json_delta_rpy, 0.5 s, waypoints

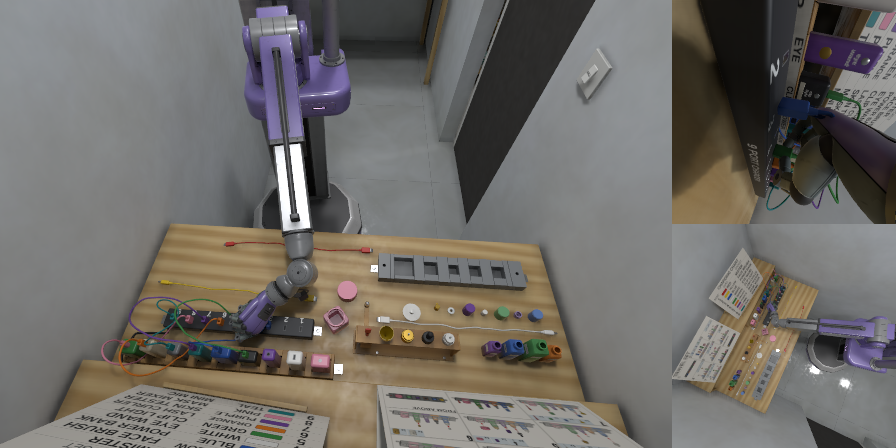R 765 -163 42, -19 -86 -48, 97 -25 6, 0, tips 14 35 104, 18 61 105, 7 32 70, -8 29 64, -17 31 57. Base. Camera 1048 94 891, -55 4 -83, 9 100 -2

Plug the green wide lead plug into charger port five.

{"arm": {"position": {"x": 0.0, "y": -0.8, "z": 1.6}, "rotation": {"roll": -0.1, "pitch": 0.6, "yaw": 0.1}, "thumb": {"thumb_x": 6.2, "thumb_y": 20.9, "thumb_z": -14.7}, "index": {"index_x": 6.0, "index_y": -23.0, "index_z": -17.8}, "middle": {"middle_x": 0.0, "middle_y": 0.1, "middle_z": 0.6}, "ring": {"ring_x": -0.5, "ring_y": 0.4, "ring_z": -1.5}, "little": {"little_x": 0.6, "little_y": 0.0, "little_z": 1.4}}}
